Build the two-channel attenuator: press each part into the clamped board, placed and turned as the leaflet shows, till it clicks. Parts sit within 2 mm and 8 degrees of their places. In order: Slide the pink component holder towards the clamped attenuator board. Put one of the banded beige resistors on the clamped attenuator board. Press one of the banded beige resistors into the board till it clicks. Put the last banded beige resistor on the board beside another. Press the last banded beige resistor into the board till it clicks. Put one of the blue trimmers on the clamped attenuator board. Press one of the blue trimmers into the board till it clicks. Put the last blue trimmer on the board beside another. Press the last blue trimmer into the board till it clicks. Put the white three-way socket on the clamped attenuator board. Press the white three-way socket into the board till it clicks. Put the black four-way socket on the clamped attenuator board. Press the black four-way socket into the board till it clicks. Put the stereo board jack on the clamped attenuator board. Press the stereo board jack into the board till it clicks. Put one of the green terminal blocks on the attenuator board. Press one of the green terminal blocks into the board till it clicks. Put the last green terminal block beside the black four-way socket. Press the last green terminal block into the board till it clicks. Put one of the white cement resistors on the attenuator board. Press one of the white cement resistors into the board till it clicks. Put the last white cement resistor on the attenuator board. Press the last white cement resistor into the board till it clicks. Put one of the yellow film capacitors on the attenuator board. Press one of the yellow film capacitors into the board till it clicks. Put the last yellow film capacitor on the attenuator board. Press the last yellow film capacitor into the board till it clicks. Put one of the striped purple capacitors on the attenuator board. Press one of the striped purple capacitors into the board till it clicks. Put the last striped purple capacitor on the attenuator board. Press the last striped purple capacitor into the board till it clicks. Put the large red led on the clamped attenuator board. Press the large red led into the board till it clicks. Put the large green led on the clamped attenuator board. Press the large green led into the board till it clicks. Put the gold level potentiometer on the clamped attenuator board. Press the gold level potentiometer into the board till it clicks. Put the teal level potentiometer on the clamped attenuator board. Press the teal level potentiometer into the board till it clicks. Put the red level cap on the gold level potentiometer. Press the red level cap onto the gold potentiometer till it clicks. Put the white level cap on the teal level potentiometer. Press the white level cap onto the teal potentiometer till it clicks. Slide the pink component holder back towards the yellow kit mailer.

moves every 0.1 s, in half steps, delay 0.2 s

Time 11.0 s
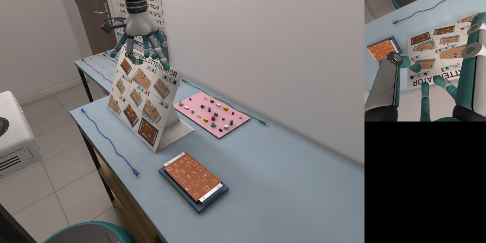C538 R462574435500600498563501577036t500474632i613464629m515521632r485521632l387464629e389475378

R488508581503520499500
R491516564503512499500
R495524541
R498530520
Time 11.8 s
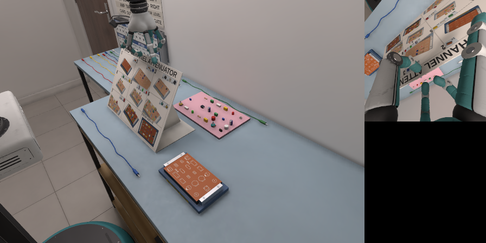C538 R458584461500600499578501562036t500474632i613464629m515521632r485521632l387464629e396482392

R499512497
hold
hold
hold
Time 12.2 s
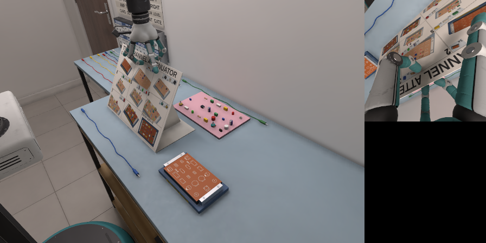C538 R458589461500600499578501562036t500474632i613464629m515521632r485521632l387464629e396483393

hold
R500498496
R501498494
hold
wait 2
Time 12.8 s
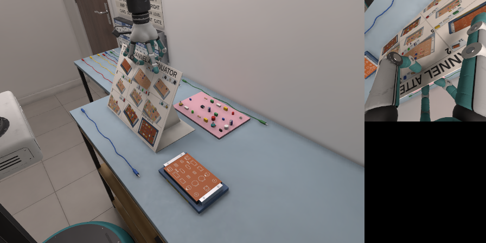C538 R459589461500600499578501562036t500474632i613464629m515521632r485521632l387464629e396483392

Rt500503500m498497500r502497500
R499498495t500505500m497496500r503496500
R497498494
Rt500504500m497496500r503496500
R498498496t500504500m497496500r503496500
Rt500504500m497496500r503496500
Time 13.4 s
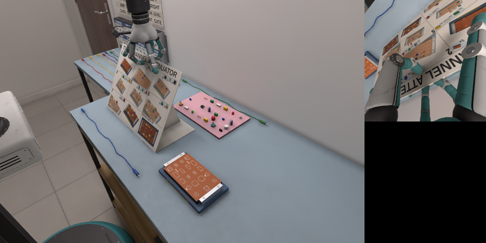C538 R458589460500600499578500562027t500479632i613464629m512517632r488517632l387464629e396483392

Rt500504500m497496500r503496500
Rt500504500m497496500r503496500
Rt500504500m497496500r503496500
Rt500505500m497496500r503496500
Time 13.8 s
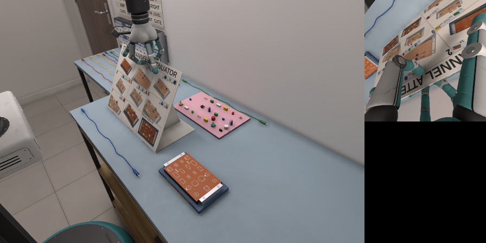C538 R458589460500600499578501562016t500483632i613464629m509513633r491513633l387464629e396483392

Rt500505500m497496500r503496500
Rt500505500m500500499r500500499
Rt500505500m501501499r499501499
Rt500500499m499499499r501499499
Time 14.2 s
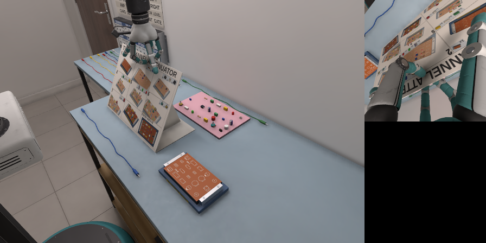C538 R458589460500600499578501562007t500489633i613464629m507510633r493510633l387464629e396483392

R496496502t500501499i498500501m497495498r503495498l502500501
R493496508t500502497i495501504m496493496r504493496l505501504
R485498514i494502505m497495496r504495496l506502505
R482498519t500504497i494502505l506502505
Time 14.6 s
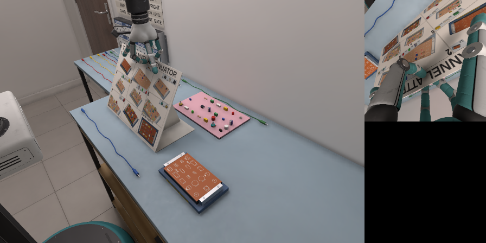C538 R457589461500600499578501562006t500490632i611464631m507509633r493509633l389464631e396483393

R481498521i494502505m497497497r503496497l506502505
R482498519i494502505l506502505
R485496514i494502504l506502504
R490498510i494502504l506502504
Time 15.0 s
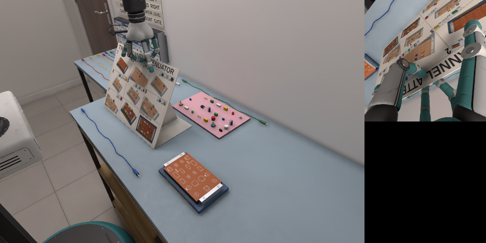C538 R453589466500600499578501562006t500490632i604466636m507509633r493509633l396466636e395484395

R495498504i494502504l506502504
Ri493502504l507502504
R499498497i493502504l507502504
hold
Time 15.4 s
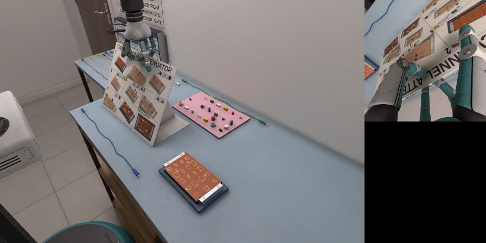C538 R452589468500600499578501562006t500490632i597469641m507509633r493509633l403468641e395484395

Rt500503498m497497498r503497497
R501498498t500501499i501500499m499499499r501499499l499500499
Rt500499500i503499498m500501500r499500500l497499498
R503498499r499501500
R503498499t500499500m501501500
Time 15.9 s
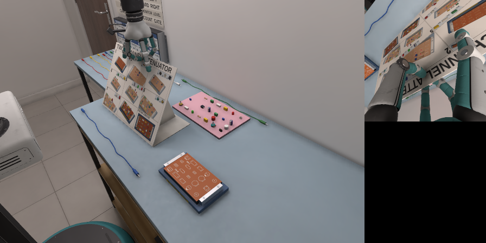C538 R452589468500600499578501562007t500489632i593470643m507509633r493510634l407470643e395484395

Rt500499500m501501500r499501500
Rt500497500m502503500r498503500
Rt500492500i506498497m504505500r496505500l494498497
R499498497t500490500i510497494m505507499r495507499l490497494
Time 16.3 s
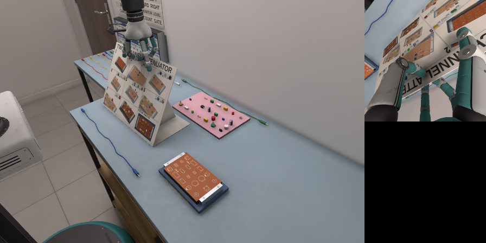C538 R452589468500600499578501562011t500487632i595469642m508511633r492511634l405469642e395484396

Rt500489500i512496492m506509499r494509499l488496492
Ri511497492l489497492
Ri508497493l492497493
R499496497
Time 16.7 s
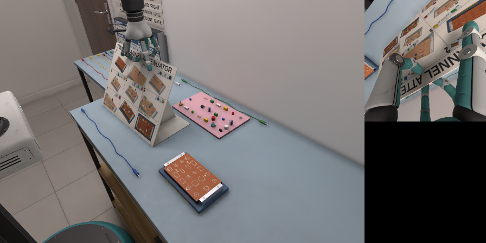C538 R452589468500600499578501562032t500475632i608465634m514519632r486519632l392465634e395484396

R499482497i503499497l497499497
R499466497i504499496l496499496
R500450496
R503442499
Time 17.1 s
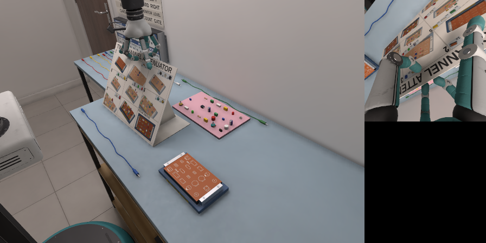C538 R452586468500600499578501562036t500474632i610464632m515521632r485521632l390464632e394483395

R513450505
R527466513
R545482526
R559494534
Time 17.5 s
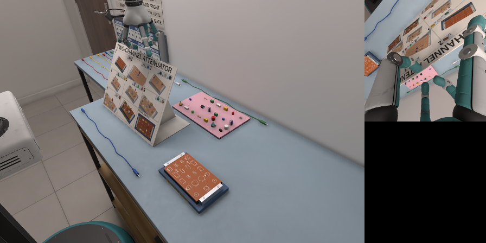C538 R455575470500600500578500562036t500474632i610464632m515521632r485521632l390464632e394483394

R560502532500498500500
R555506525500494500500
R553516517500482500500
R552526510499470502500
